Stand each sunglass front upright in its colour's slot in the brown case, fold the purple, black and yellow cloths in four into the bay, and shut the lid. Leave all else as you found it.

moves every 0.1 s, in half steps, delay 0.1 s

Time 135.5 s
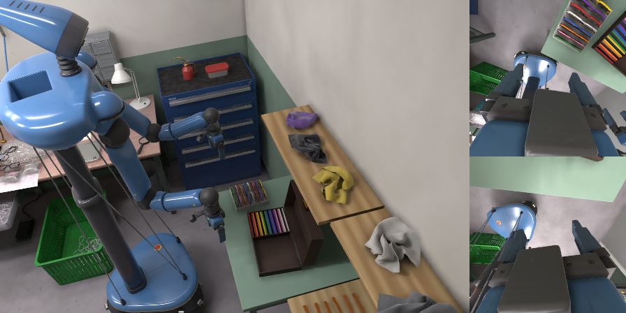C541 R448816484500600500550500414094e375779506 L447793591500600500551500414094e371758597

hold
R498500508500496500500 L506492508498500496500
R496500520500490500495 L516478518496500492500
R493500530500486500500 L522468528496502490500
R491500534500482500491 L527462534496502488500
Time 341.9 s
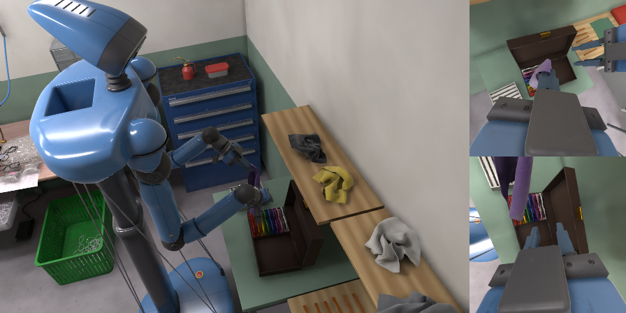C541 R505784498533579552591458506036e415769446 L491766527569567472464499407002e383769552

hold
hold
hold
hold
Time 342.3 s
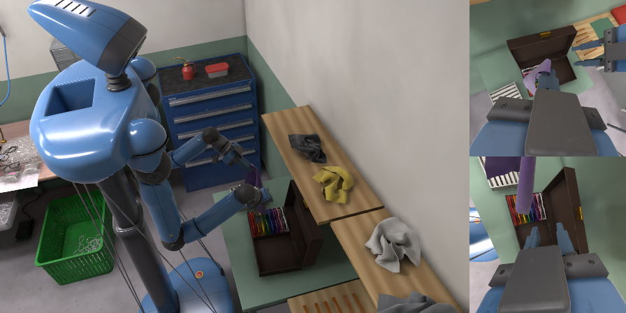C541 R505784498533579552591458506036e415769446 L491766527569567472464499407002e383769552

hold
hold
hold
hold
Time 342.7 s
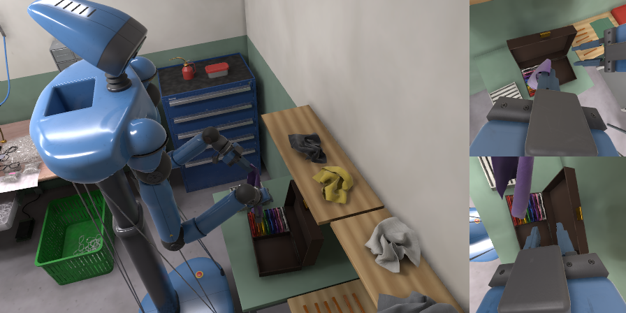C541 R505784498533579552591458506036e415769446 L491766527569567472464499407002e383769552

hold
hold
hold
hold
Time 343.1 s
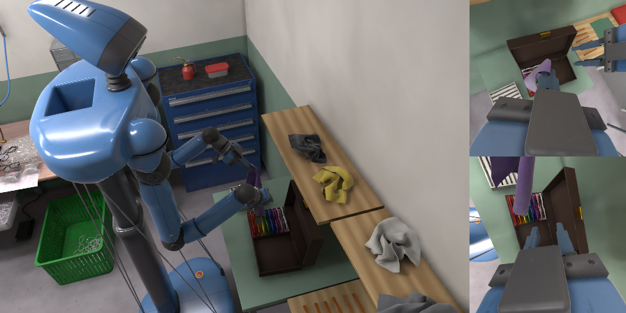C541 R505784498533579552591458506036e415769446 L491766527569567472464499407002e383769552

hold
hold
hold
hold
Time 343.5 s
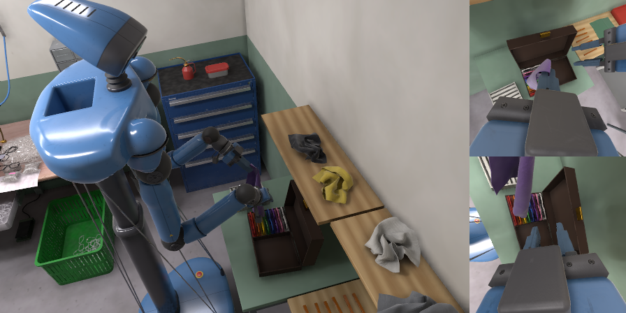C541 R505784498533579552591458506036e415769446 L491766527569567472464499407002e383769552

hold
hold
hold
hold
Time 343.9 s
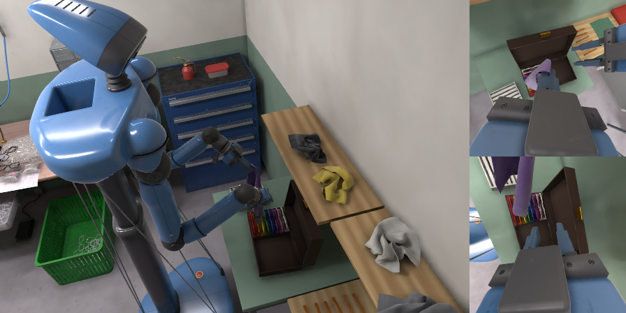C541 R505784498533579552591458506036e415769446 L491766527569567472464499407002e383769552

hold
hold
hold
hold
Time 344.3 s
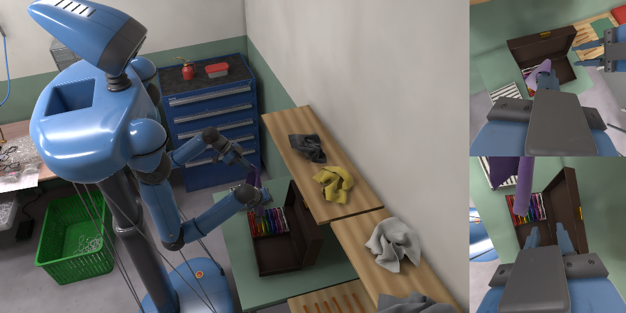C541 R505784498533579552591458506036e415769446 L491766527569567472464499407002e383769552

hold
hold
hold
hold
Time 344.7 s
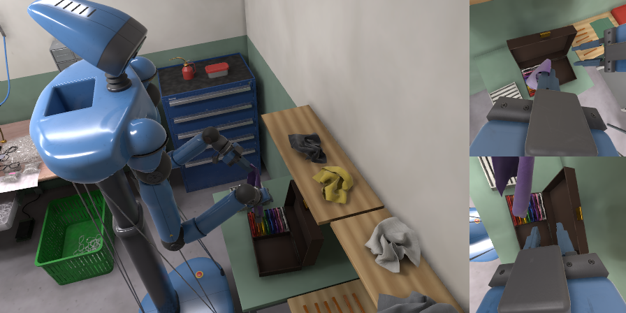C541 R505784498533579552591458506036e415769446 L491766527569567472464499407002e383769552

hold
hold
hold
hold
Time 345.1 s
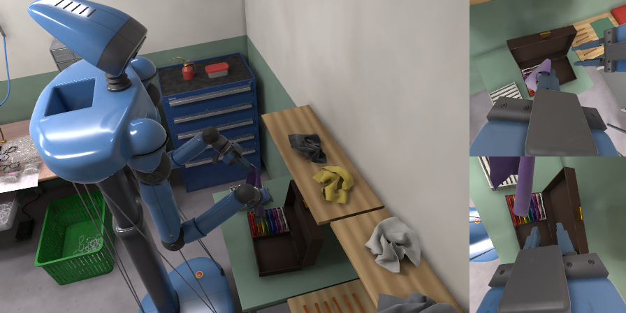C541 R505784498533579552591458506036e415769446 L491766527569567472464499407002e383769552

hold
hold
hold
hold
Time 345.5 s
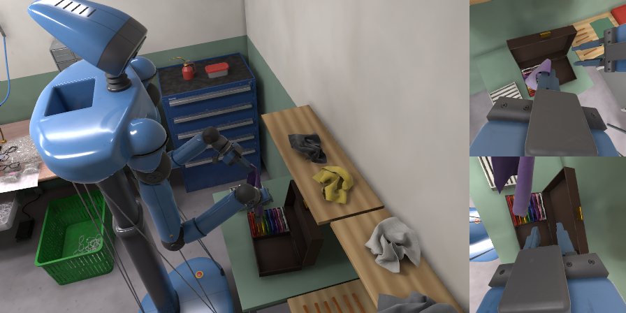C541 R505784498533579552591458506036e415769446 L491766527569567472464499407002e383769552

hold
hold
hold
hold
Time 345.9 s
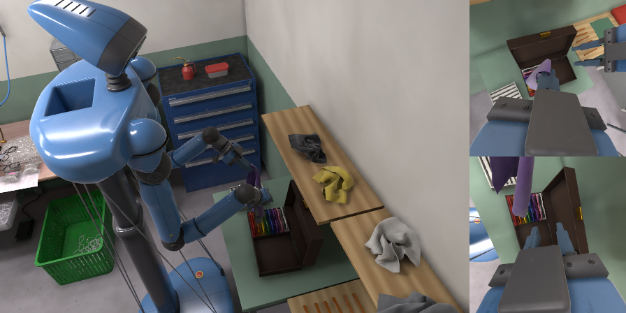C541 R505784498533579552591458506036e415769446 L491766527569567472464499407002e383769552

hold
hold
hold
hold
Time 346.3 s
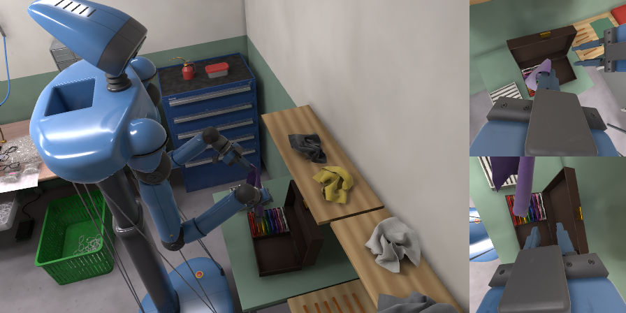C541 R505784498533579552591458506036e415769446 L491766527569567472464499407002e383769552

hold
R490506500506502502500
R480512500512504506500
R474514500514506508500
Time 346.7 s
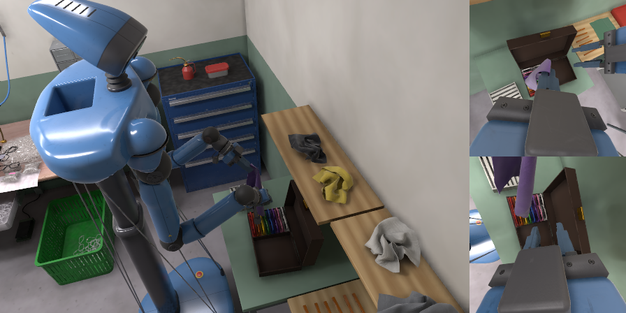C541 R503785498532577555591460503036e412769445 L491766527569567472464499407002e383769552

R470516503516506508503
R468518505520506508500
R466520507520506510500
R464520509522508510500
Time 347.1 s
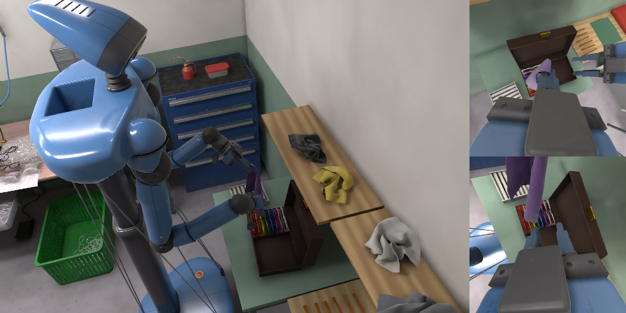C541 R496789499530571564594466493036e403768443 L491766527569567472464499407002e383769552

R464520511524508510503
R462522517524508512496
R460522523524508512500
R462520529526508512500
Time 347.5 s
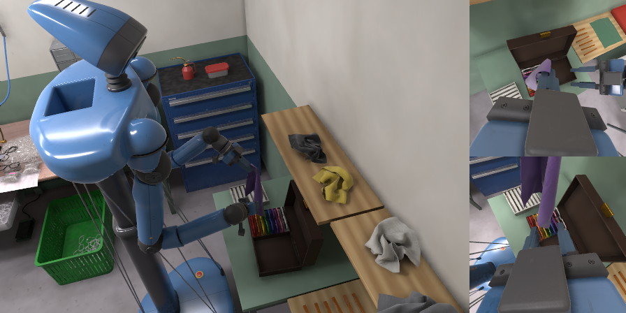C541 R488794502529562573595475483039e395766442 L491766527569567472464499407002e383769552

R467518533526508512505
R473518538526508512500
R479518542526508512500
R487518544526508514500
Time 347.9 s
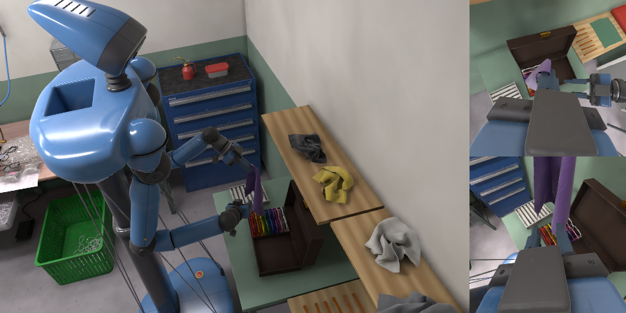C541 R482798510529548583596488473034e389764438 L491766527569567472464499407002e383769552

R495516546524508512500
R501516544516506508500
R503518542
R507516540502500500500
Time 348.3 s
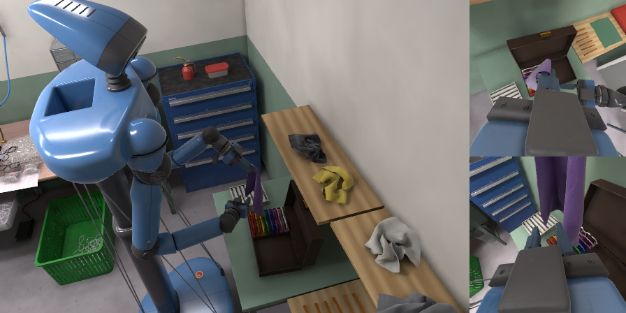C541 R481803521530538587595500467034e393765434 L491766527569567472464499407002e383769552

R509514538502500500500
R509514534
R507514530500500500503
R506512526
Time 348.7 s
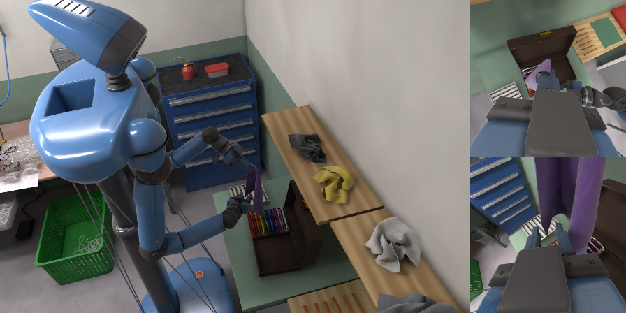C541 R483806528530537588594501467034e399767435 L491766527569567472464499407002e383769552

R506508522
R504504512
R500500504500500500503
R500500500500500500496
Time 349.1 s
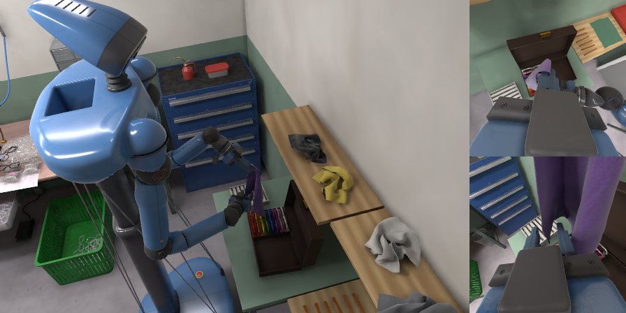C541 R484807532530537588594501467037e402767436 L491766527569567472464499407002e383769552

hold
hold
hold
hold
R500500500500500500468
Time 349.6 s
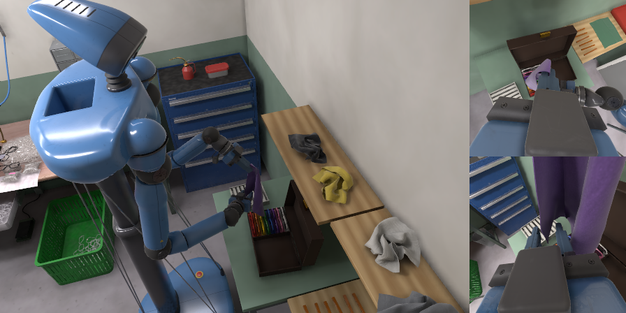C541 R484807532530537588595501467033e402767436 L491766527569567472464499407002e383769552

hold
hold
hold
hold
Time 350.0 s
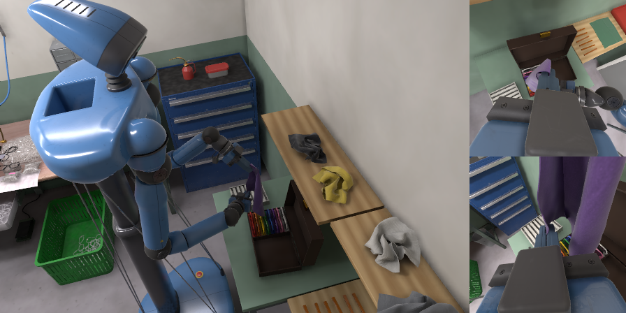C541 R484807532530537588594501467005e402767436 L491766527569567472464499407002e383769552

hold
hold
hold
hold
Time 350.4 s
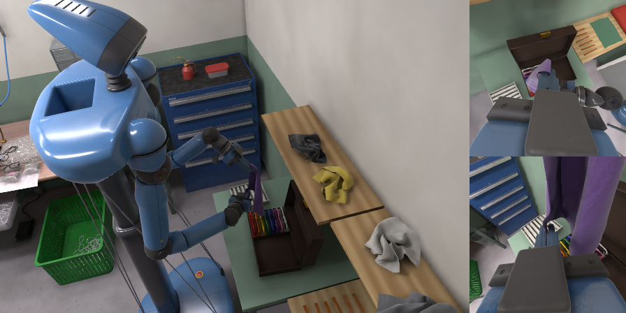C541 R484807532530537588595501467005e402767436 L491766527569567472464499407002e383769552

hold
hold
hold
hold
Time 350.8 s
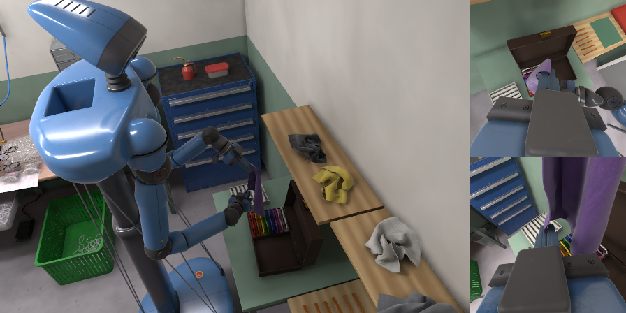C541 R484807532530537588595501467005e402767436 L491766527569567472464499407002e383769552

hold
hold
hold
hold
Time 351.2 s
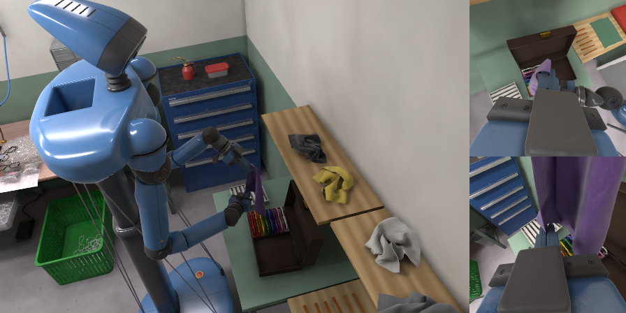C541 R484807532530537588594501467005e402767436 L491766527569567472464499407002e383769552

hold
hold
hold
R498498494494498498500 L496496502504504502500
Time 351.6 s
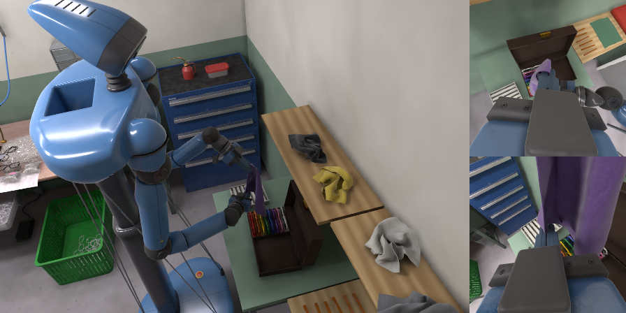C541 R484807532530537588594501467005e402767436 L491766527569567472464499407002e383769552

R496496486490496498500 L492492506508508502500
R494496482488494498500 L490490508508510504500
R494496480486494498500 L488490508510512504500
R496494478486494498500 L488488510510514504500
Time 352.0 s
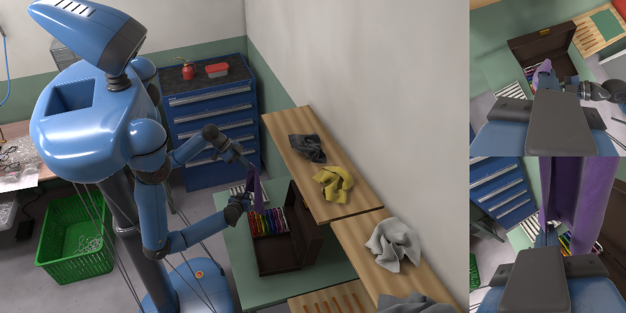C541 R483806528528545585596496471005e400767435 L489764528565570472457504410002e386769552

R496494474484494496500 L488488512510514504500
R493494468482492496500 L484490516512516504500
R493494464482492496500 L482490518514516504500
R493492460480492496500 L480492520514516504500
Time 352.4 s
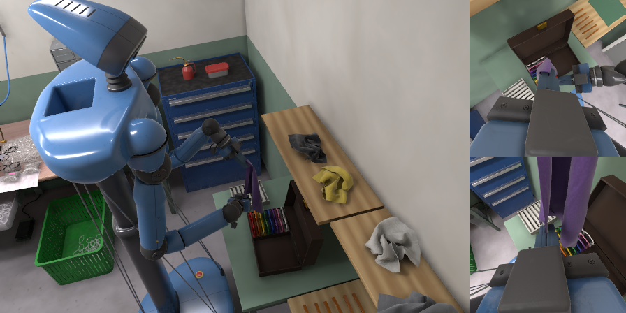C541 R482804521525554580597490477005e398766436 L485763531559575470446509416002e389769551

R493490458478492496500 L478494524516518504500
R493488454478490498500 L476498526516518504500
R495486450478490498500 L476502528516518504500
R495484448476490496500 L477506530518518502500
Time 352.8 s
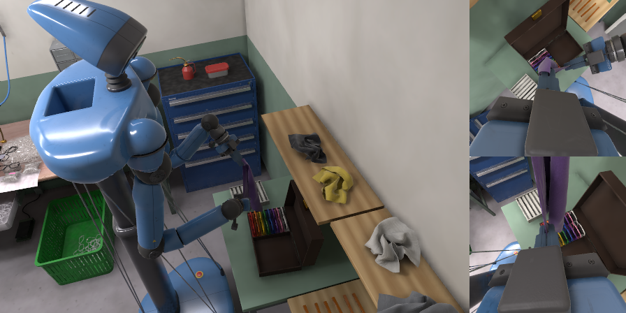C541 R481800514522564574598485485006e396766436 L481764535552580469435513425002e390769551

R493484448476490496500 L475510530520516502500
R493484448476490498500 L473514530522516504500
R493484448474490498500 L475516530522516504500
R493484450474492496500 L477520530524514502500
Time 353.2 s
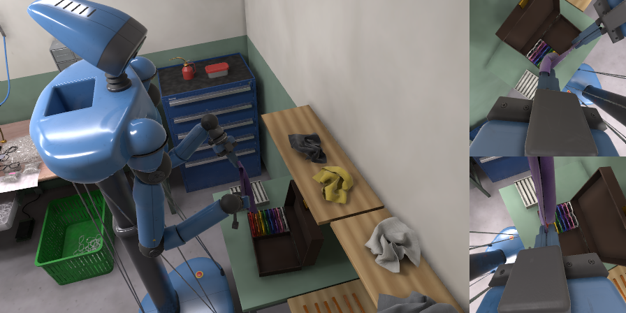C541 R480793504518576562598479497006e397767438 L474769537543584468421517440002e387769551

R493486450476492496500 L477522532526512502500
R493488452476492498500 L477522530526510504500
R495490452476492498500 L479524530528510506500
R497490454476492498500 L481524532530508505500
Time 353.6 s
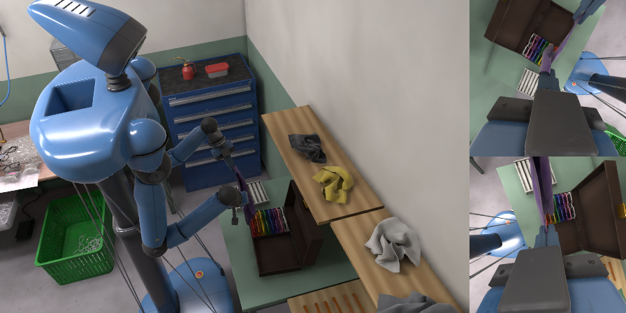C541 R479789500517583552597476506006e399767439 L470775537537587469414520453002e383769551

R497492456478494498500 L481526532528506506500
R496488474484492496500 L484524508518514504500
R494492486482492496500 L486526496514516504500
R496494490484494496500 L488524496512514504500
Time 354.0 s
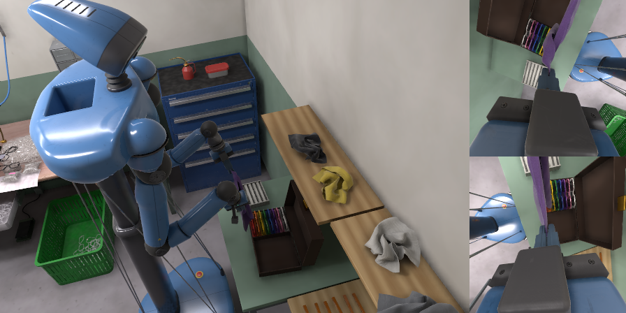C541 R478787493516590540596476515006e401767439 L467781541532593480409524465002e380769551

R498494492486494498500 L490522496510512504500
R498496492488494498500 L492518496508510504500
R498498494490494498500 L494516498508508504500
R498498496494496498500 L496510498504506502500
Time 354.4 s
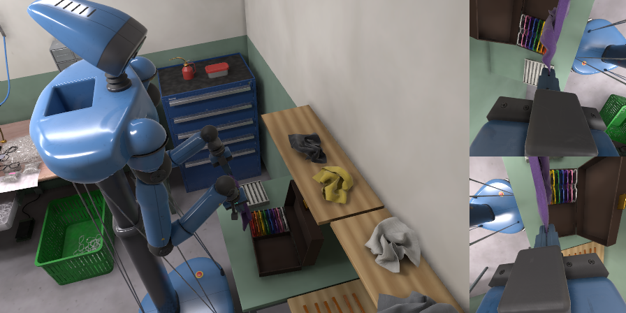C541 R477786491517594530594476522006e405768440 L465785540528595485406524476002e379768552

hold
hold
hold
hold
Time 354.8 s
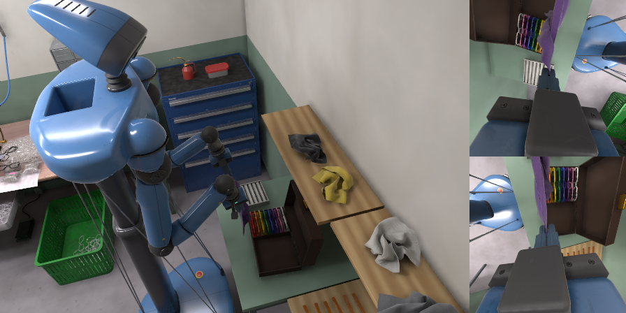C541 R477786491517594529594476523006e405768440 L465786540528595485406524477002e378768552

hold
hold
hold
hold
